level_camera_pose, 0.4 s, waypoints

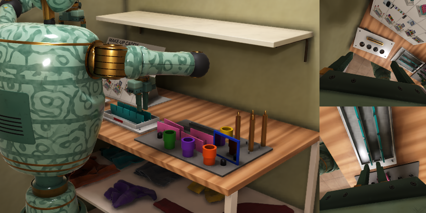R -77 596 1708, 0 100 1, 74 -1 67, 20. L -406 365 2059, 0 100 0, 88 0 -47, 110. Base. Camera 685, 0 33 94, 100 1 0
R481649677500600501574499567020 L399591765500600500588500453110 B500500500

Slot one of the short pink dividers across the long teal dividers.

R513650657500600499581500559020
